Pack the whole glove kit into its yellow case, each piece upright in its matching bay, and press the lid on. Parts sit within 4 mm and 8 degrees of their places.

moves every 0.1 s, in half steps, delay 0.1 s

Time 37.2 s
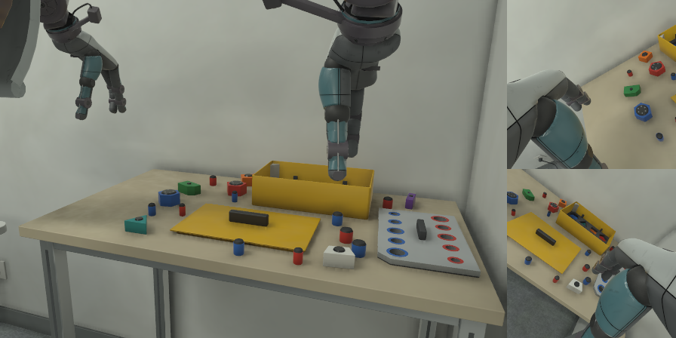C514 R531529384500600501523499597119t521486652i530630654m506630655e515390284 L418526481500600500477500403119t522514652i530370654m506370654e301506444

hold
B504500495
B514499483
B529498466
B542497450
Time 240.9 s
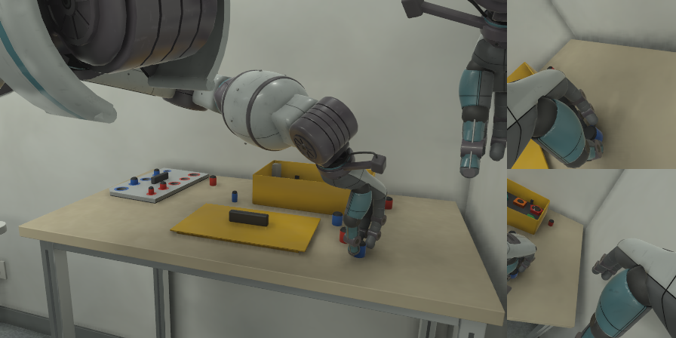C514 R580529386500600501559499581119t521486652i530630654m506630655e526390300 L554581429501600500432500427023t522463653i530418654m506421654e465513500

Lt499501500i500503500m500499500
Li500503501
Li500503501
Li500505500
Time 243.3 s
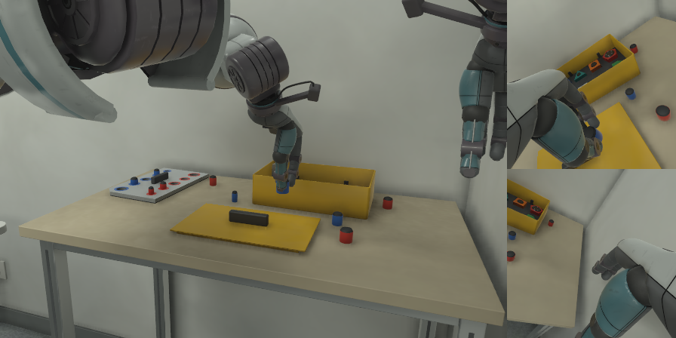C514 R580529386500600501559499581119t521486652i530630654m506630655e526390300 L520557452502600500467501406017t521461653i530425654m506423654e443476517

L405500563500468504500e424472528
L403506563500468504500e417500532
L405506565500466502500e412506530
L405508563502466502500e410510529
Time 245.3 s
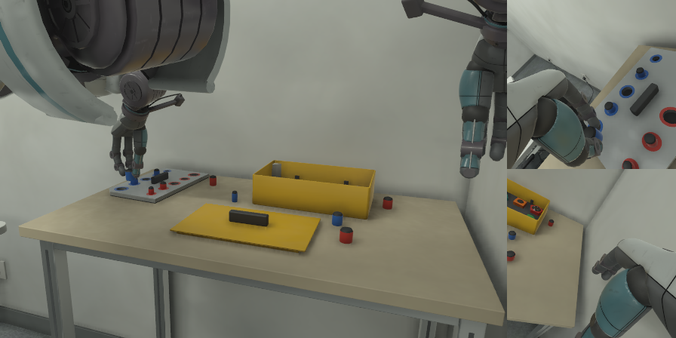C514 R580529386500600501559499581119t521486652i530630654m506630655e526390300 L423570515501600500572499431017t521461653i531425655m505423654e336481518

L471508518502490502500t501490498i499508498
L487502511502494500500t501489497i499508497
Lm500503499
hold
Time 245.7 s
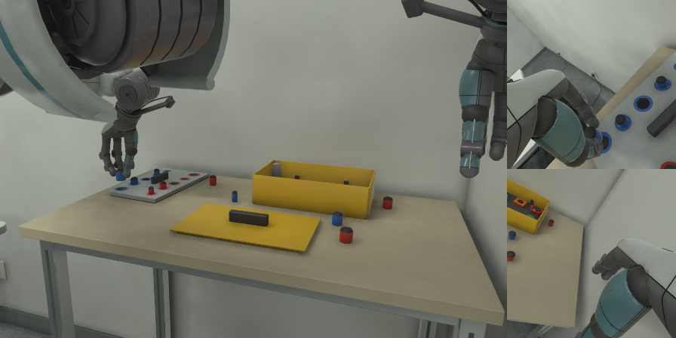C514 R580529386500600501558499581119t521486652i530630654m506630655e526390300 L414572521500600500579500439018t521462653i530425655m506423654e330481515

Li500507498
L500502500
L502510500498500504500
L502520500495500508500
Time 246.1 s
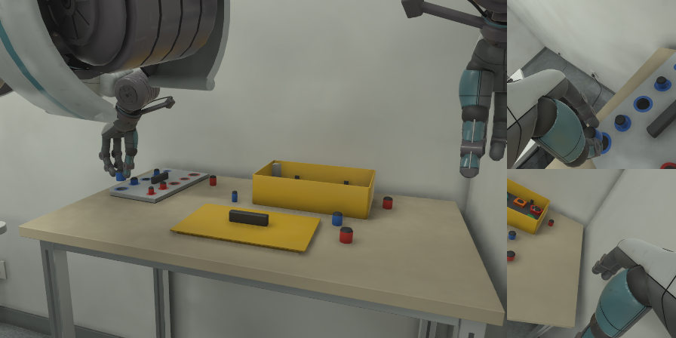C514 R580529386500600501559499581119t521486652i530630654m506630655e526390300 L414572521500600501579500439018t521462653i530424655m506423654e330481515

L502526500
L500528500
L500524500
L500520500
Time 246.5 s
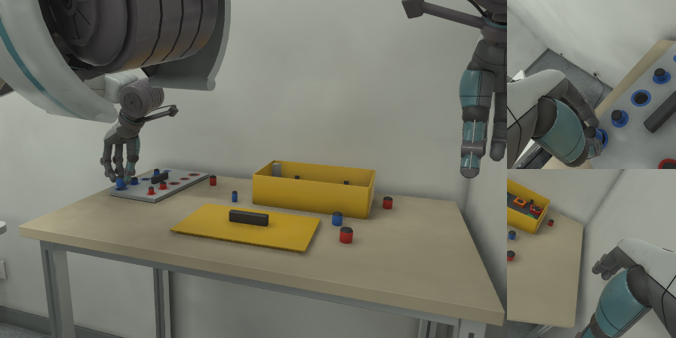C514 R580529386500600501559499581119t521486652i530630654m506630655e526390300 L414576521496600499579502439018t521461653i530424655m506423654e333483517

L500514498
hold
L500500500
hold
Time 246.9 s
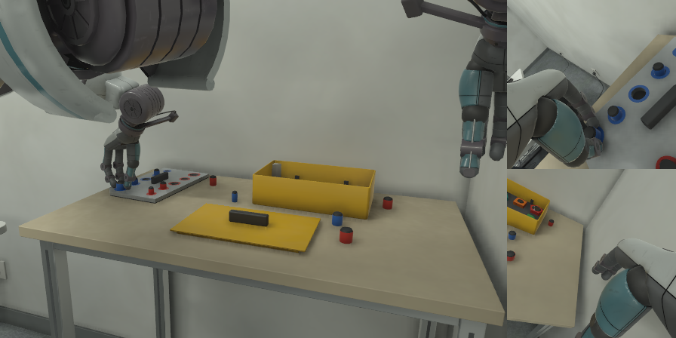C514 R580529386500600501559499581119t521486652i530630654m506630655e526390300 L414580521497600499579502439018t521461653i530424655m506423654e334484517

Lt501492498i500506498m500503499
Lt500497500i500502500m500501500
Lt500501500i500499500m500499500
hold
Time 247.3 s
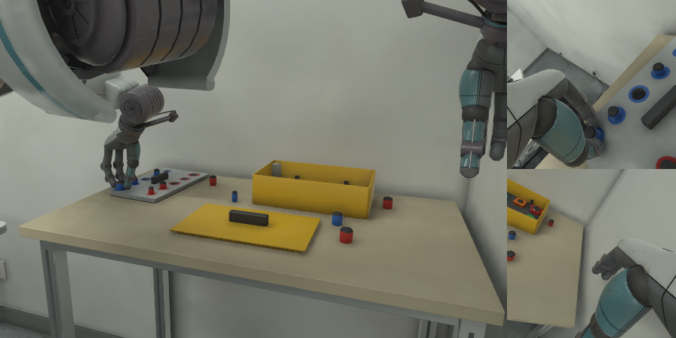C514 R580529386500600501559499581119t521486652i530630654m506630655e526390300 L414580521497600499579502438019t521462653i530424655m505422654e334484517

Lt500501500i500499500m500499500
Li500499500m500499500
Lt500503500i500497500m500497500
Lt500506500i500492500m500493500
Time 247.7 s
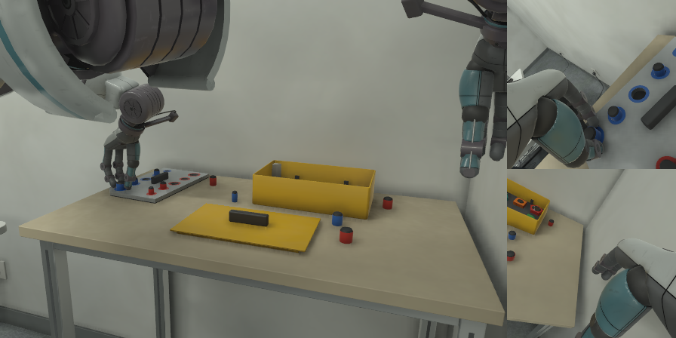C514 R580529386500600501559499581119t521486652i530630654m506630655e526390300 L414580521497600499579502438022t521464653i530422655m505421654e334484517

Lt500508500i500490500m500492500
hold
hold
hold
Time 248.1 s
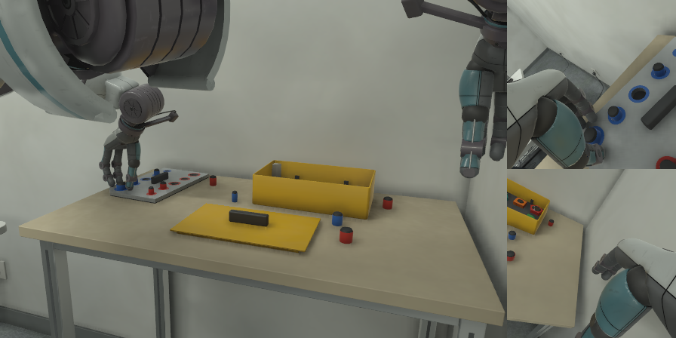C514 R580529386500600501559499581119t521486652i530630654m506630655e526390300 L414580521497600499579502438039t521472653i530412655m505413654e334484517

L500498500
L500488500
L502478498
L513468493500502500500
L525464486500504500500
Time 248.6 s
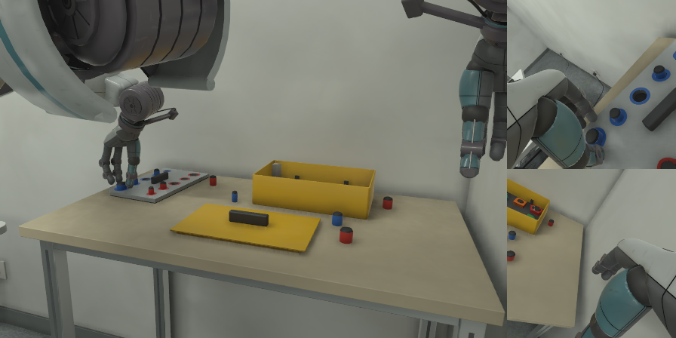C514 R580529386500600501559499581119t521486652i530630654m506630655e526390300 L414577521497600499579502439040t521472653i530412655m505412654e334484517

L550468476500506500500
L571476463500508500500e582484534
Re500500500 L590482453500512500500e607482542
L598486447500512500500e619484541
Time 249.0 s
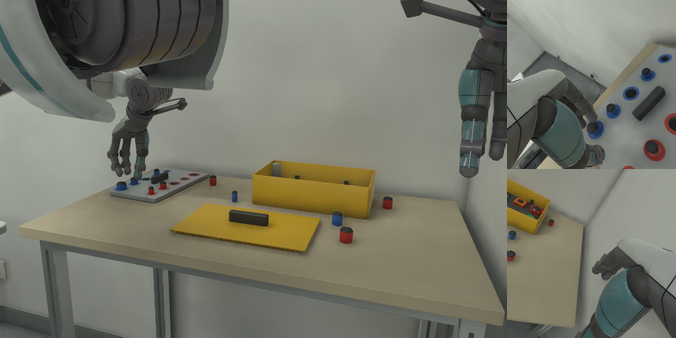C514 R579529386500600501559499581119t521486652i530630654m506630655e527390300 L422571517497600499577502436040t521472653i530412655m505412654e343481521

L600492445500512500500e628494536
L600490445500512500500e632492528
L600496443498514500500e637470520
L602496445498514498500e640466508
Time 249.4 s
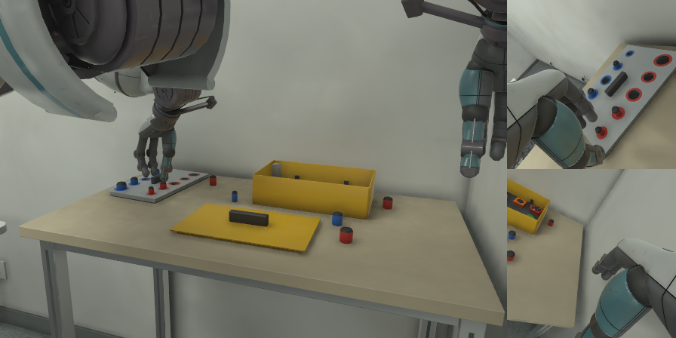C514 R580529386500600501559499581119t521486652i530630654m506630655e526390300 L442568506497600500571502430040t521472653i530412655m505412654e370479529

L602494445498512498500e641456498
L600496443498512498500e639460488
L600498445500514498500e634476482
L600498445500514498500e628470473
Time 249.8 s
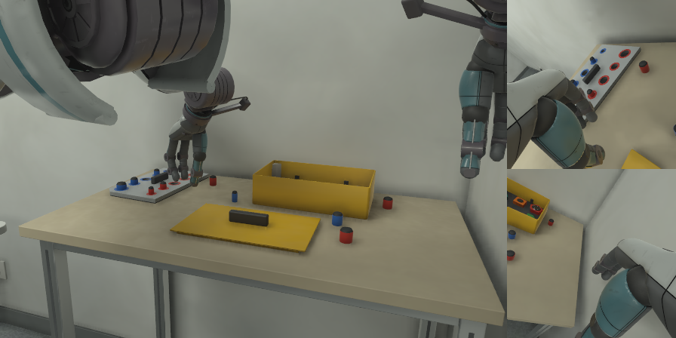C514 R580529386500600501559499581119t521486652i530630654m506630655e526390301 L466568493497600500563502423040t521472653i530412655m505412654e400471529

L600502445498512500500e625466467
L602500447500512498500e615478464
L600502445500514498500e607502464
L600500445500514498500e599506461
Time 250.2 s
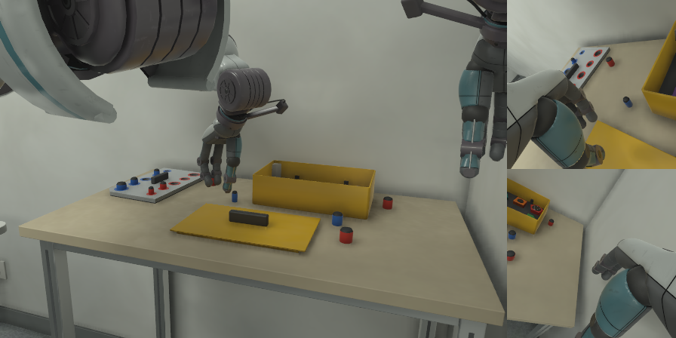C514 R580529386500600501559499581119t521486652i530630654m506630655e526390301 L487568481498600500556502417040t521472653i530412655m505412654e427465522

L602502445498514498500e595508457
L600506443498512498500e589516457
L600502445500512496500e586514452
L600502445500514496500e584508446
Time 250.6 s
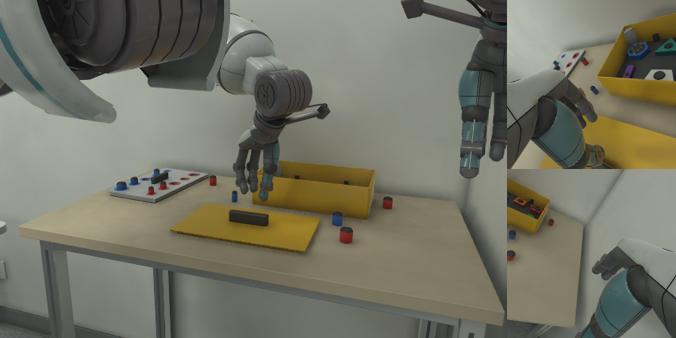C514 R580529386500600501559499581119t521486652i530630654m506630655e526390300 L506568471498600500548501412040t521472653i530412655m505412654e448467513

L600504445500514498500e580510446
Re504502496 L602504443500514498500e572536451
L600506443500514498500e559580462
L598502449500512496500e551600464
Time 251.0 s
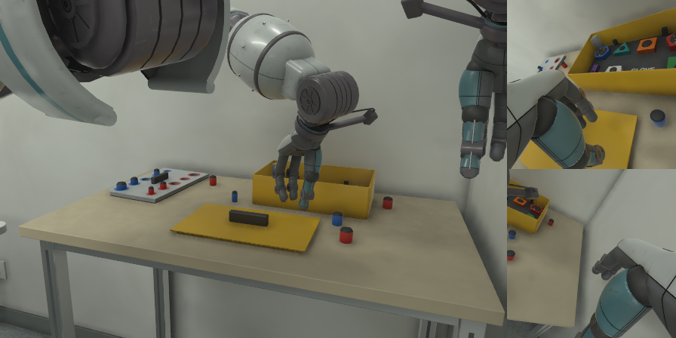C514 R580529386500600501559499581119t521486652i530630654m506630655e526390301 L527569459498600500540501408040t521472653i530412655m505412654e465472502

L586508454498510496500e541604467
L573506463500510496500e530590470
L552504474500508496500e522572474
L534502480e513552481
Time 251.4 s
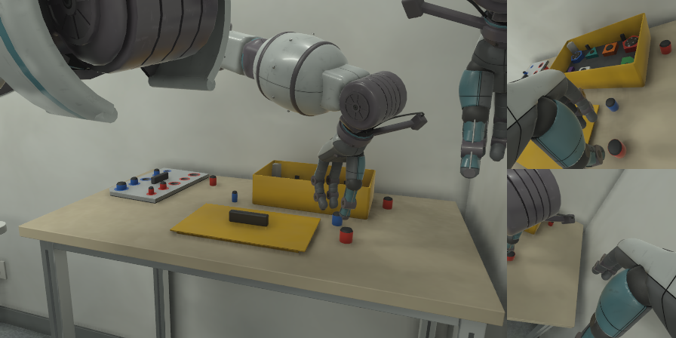C514 R580529386500600501559499581119t521486652i530630654m506630655e526390300 L547569449499600500532500405040t521472653i530412655m505412654e475491494

L517500491e505528490
hold
hold
hold
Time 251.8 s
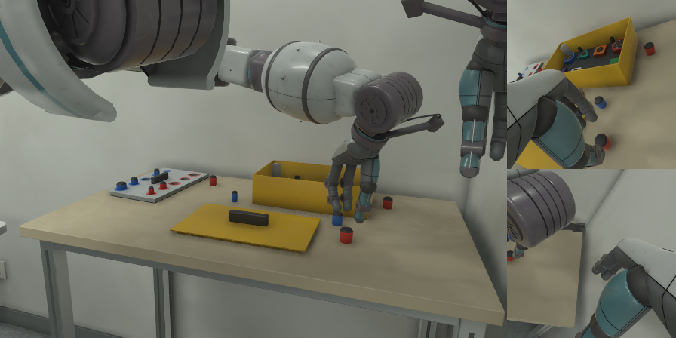C514 R580529386500600501559499581119t521486652i530630654m506630655e526390300 L553570445500600500530500405040t521472653i530412655m505412654e477498491

L498514502
L498528502
L498540502500502500500
L500542502e496536498
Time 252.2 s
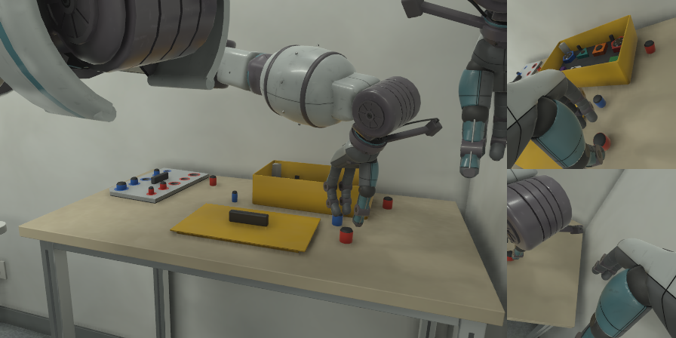C514 R580529386500600501559499581119t521486652i530630654m506630655e526390300 L553573445501600500530500404040t521472653i530412655m505412654e476500491

L500538500e494544498
L500530500e494540498
Le496520500
L500504500
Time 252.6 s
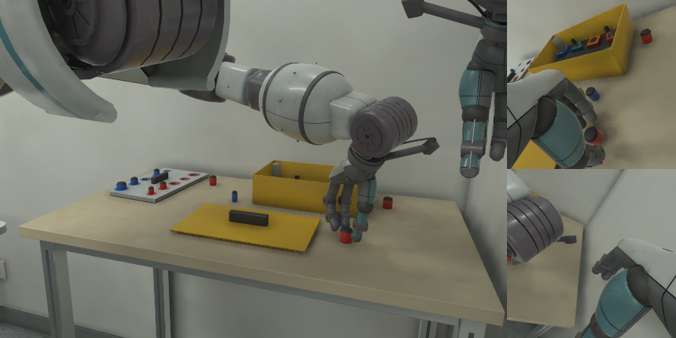C514 R580529386500600501559499581119t521486652i530630654m506630655e526390300 L553580445500600500529500404040t521472653i530412655m505412654e476508491

hold
hold
Lt501496500i499505500m500503500
Lt501494500i499506500m500505500
Li500506500m500505500
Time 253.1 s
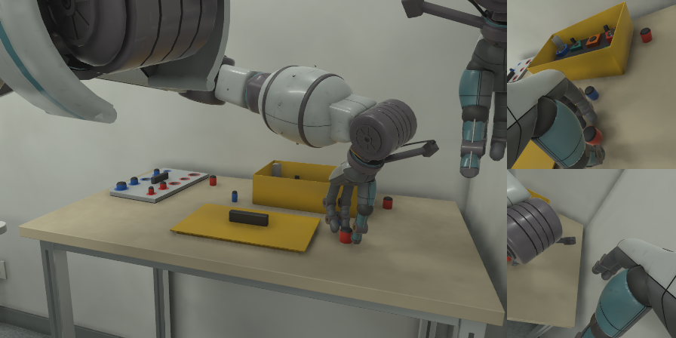C514 R580529386500600501559499581119t521486652i530630654m506630655e526390300 L553581446501600500529500404040t521472653i530412655m505412654e475508491

Lt500496500i500506500m500505500
Lt500496500i500506500m500505500
Li500507500m500505500
Lt500496500i500507500m500505500
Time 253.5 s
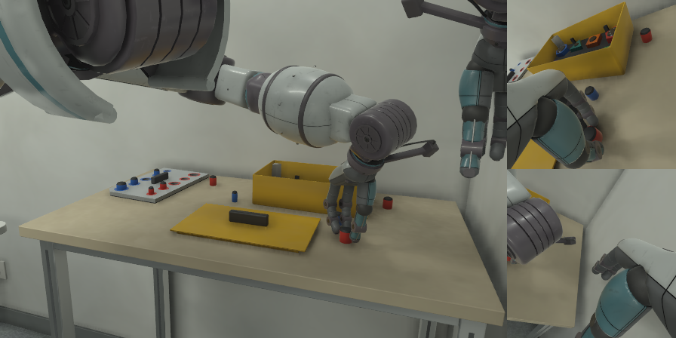C514 R580529386500600501559499581119t521486652i530630654m506630655e526390300 L553581446501600500529500404026t522466653i530420655m505419654e475508491

Lt500499500i500507499m500505500
Li500503499m500501500
Lt500492498i500505498m501501499
Lt501485496i500508497m501502498
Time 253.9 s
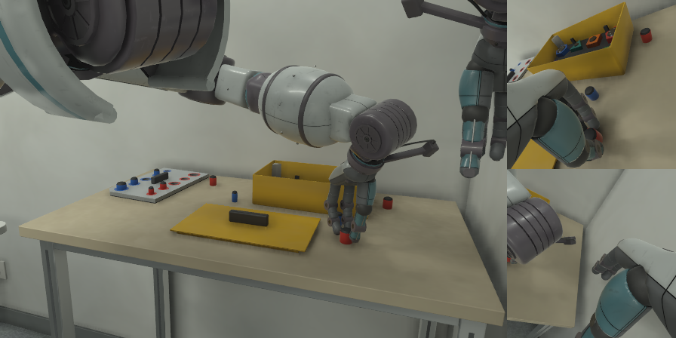C514 R580529386500600501559499581119t521486652i530630654m506630655e526390300 L553581446501600500529500404020t521465654i530426655m505424655e475508491

Lt502482495i500510497m500504498
L500496500i499510496m500505498
L500484500i499511496m500506498
L498468502e502468506
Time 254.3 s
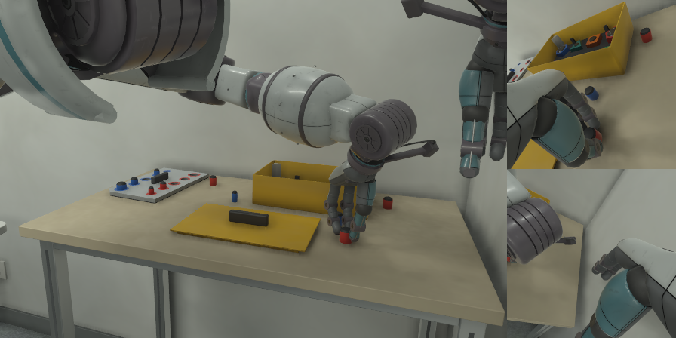C514 R580529386500600501559499581119t521486652i530630654m506630655e526390300 L553581446501600500529500404017t521462653i530427655m506423654e475508491

L496454506e501450510
L485444519502498500500e490440521
L469438538500496500500e473440536
L454440559500494500500e452438553
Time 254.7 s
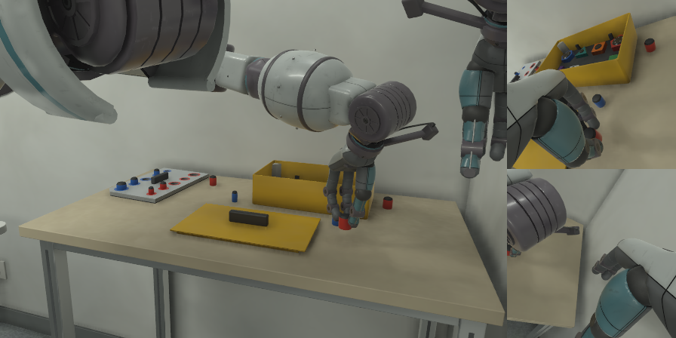C514 R580529386500600501559499581119t521486652i530630654m506630655e526390300 L551572447501600501529500404017t521462653i530427654m505424654e475500493

L440450574500494500500e442416558
L431460585500494502500e436384553
L429468589498492502500e430376547
Re502500498 L429472589498492502500e422408546
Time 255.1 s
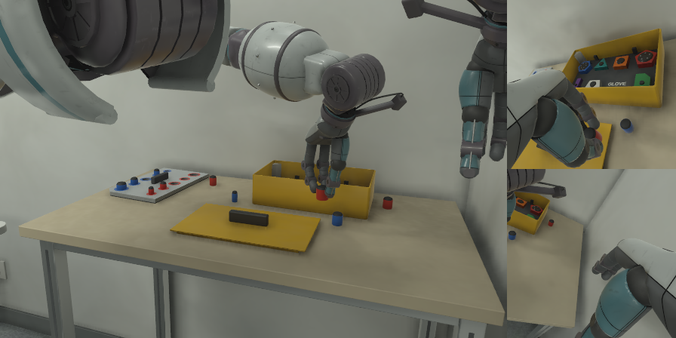C514 R580529386500600501559499581119t521486652i530630654m506630655e526390300 L540562461501600501533500406017t521462653i530427654m505424654e464482504

L427480589500492502500e414452550
L427484591500492502500e412468548
L425492591500492502500e413450538
L427490591500492502500e411450533
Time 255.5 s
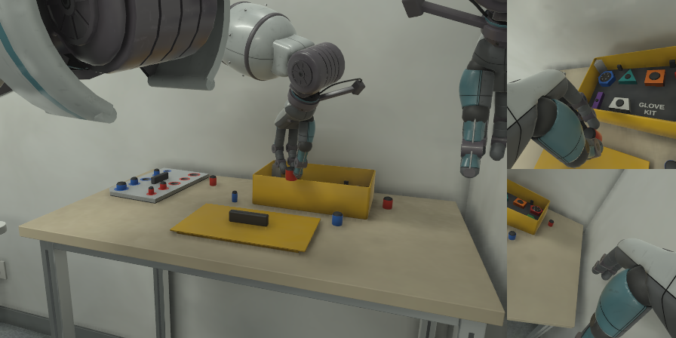C514 R580529386500600501559499581119t521486652i530630654m506630655e526390300 L525557480501600500538500408017t521462653i530427654m505424654e446468514

L427490589500492500500e407468533
L427498589500492502500e407490533
L427498591500492502500e403494531
L429500591500492500500e406494525
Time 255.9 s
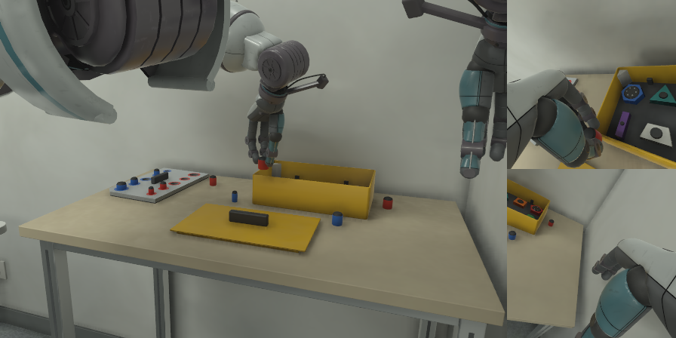C514 R580529386500600501558499581119t521486652i530630654m506630655e526390300 L509556499501600500543500410017t521462653i530427654m505424654e426461521

L427502589502492500500e408498521
L427504589502492500500e408500517
L427508589500492500500e411504513
L427510589500492500500e409508511
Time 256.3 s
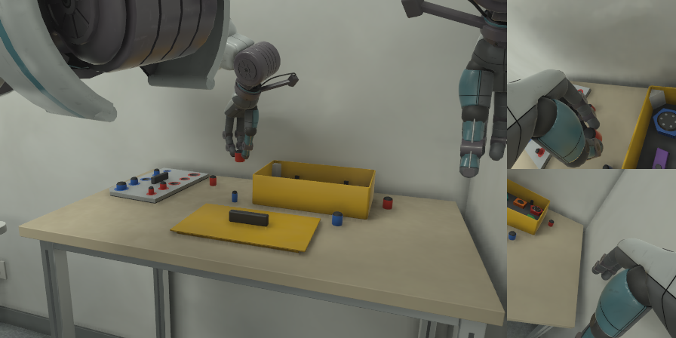C514 R580529386500600501558499581119t521486652i530630654m506630655e526390300 L496556515501600500548500412017t521462653i530427654m505424654e406461526

L427510589502492500500e413510508
L429516587502492500500e413524508
Re498498502 L429518587500492500500
L429522587500492500500
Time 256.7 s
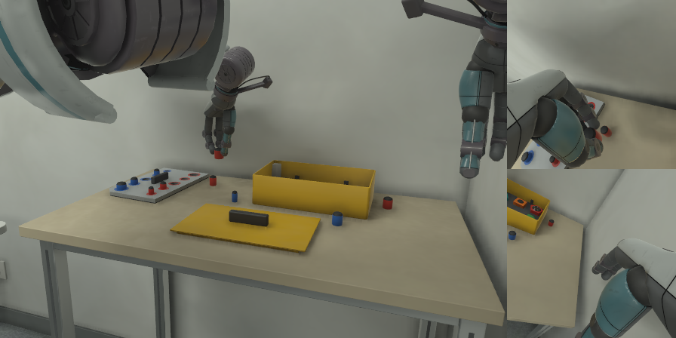C514 R580529386500600501559499581119t521486652i530630654m506630655e526390300 L479558536501600500553500415017t521462653i530427654m505424654e388464528

L429530585502492500500e434522497
Re500498502 L438532578502494500500e448516496
L447538564502494500500e462518497
Re506500496 L465538545
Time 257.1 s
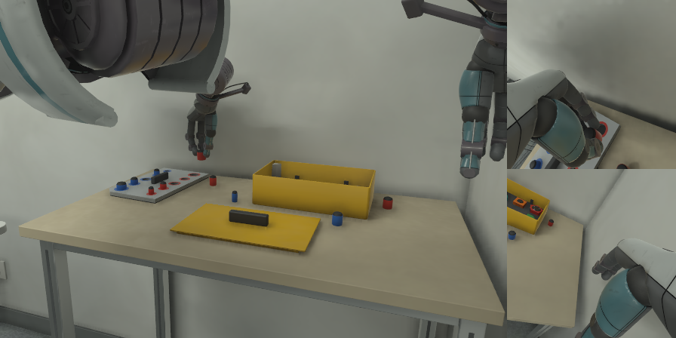C514 R579529386500600501559499581119t521486652i530630654m506630655e525390300 L464564554501600500558499418017t521462653i530427654m505424654e373468528

L480538525
L493520512
L496514502
hold
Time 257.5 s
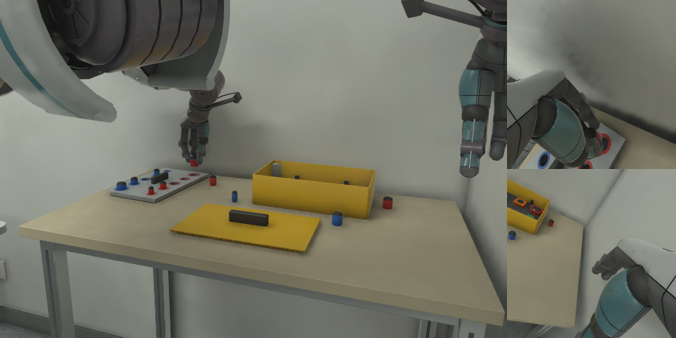C514 R580529386500600501558499581119t521486652i530630654m506630655e526390300 L459571561501600500559500419017t521462653i530427654m505424654e370471528

hold
L500500500
L500506500500498502500
L500516498498496506500
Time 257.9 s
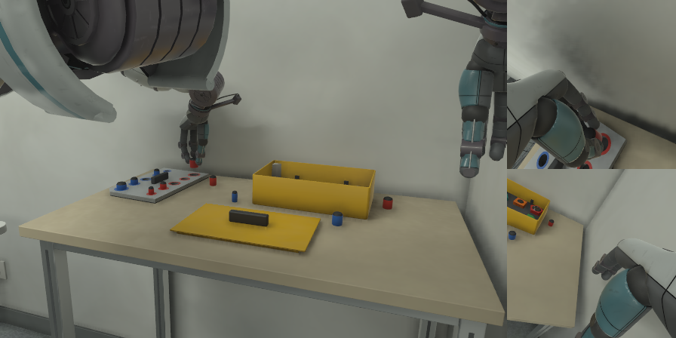C514 R580529386500600501559499581119t521486652i530630654m506630655e526390300 L459571561501600501559500419017t521462653i530427654m505424654e370471528

L502524498497496508500
L502526500
L500526500
L498524500
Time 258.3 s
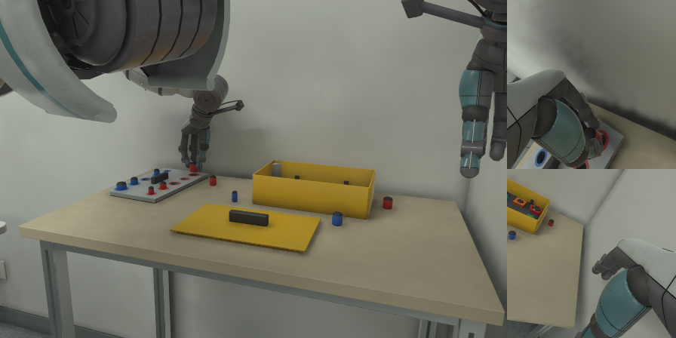C514 R580529386500600501559499581119t521486652i530630654m506630655e526390300 L459575561497600499561501421017t521462653i530427654m505424654e374473529

L500518500
hold
hold
hold
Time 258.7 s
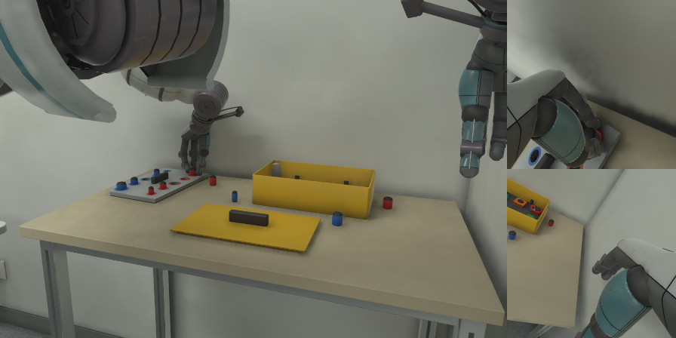C514 R580529386500600501559499581119t521486652i530630654m506630655e526390300 L459580561497600499561501421017t521462653i530427654m505424654e375476529

Lt501492498i500505499m500503499
Lt500499500i500501500m500501500
Lt500501500i500499500m500499500
hold
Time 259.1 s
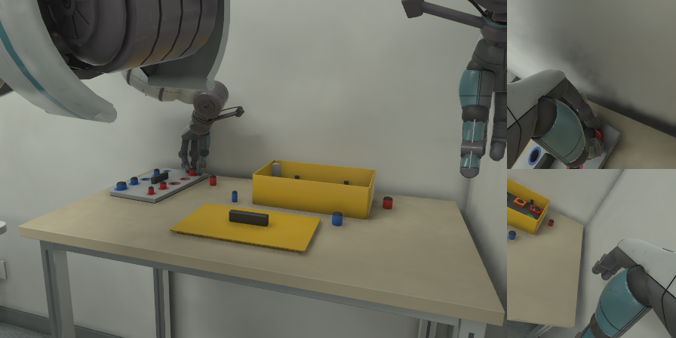C514 R580529386500600501559499581119t521486652i530630654m506630655e526390300 L459579561497600499561501421018t522463653i530426655m505423655e375476529

Lt500501500i500499500m500499500
Li500499500m500499500
Lt500505500i500495500m500494500
Lt500508500i500489500m500492500
